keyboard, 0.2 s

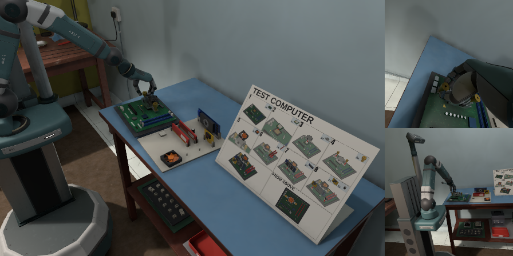R -215 667 1179, -4 99 15, 97 0 26, 23, tips 15 27 124, 21 67 125, 4 64 124. Base. Camera 735, 0 59 81, 100 0 0

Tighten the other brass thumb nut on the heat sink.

> w1 z4 index 0 -1 1
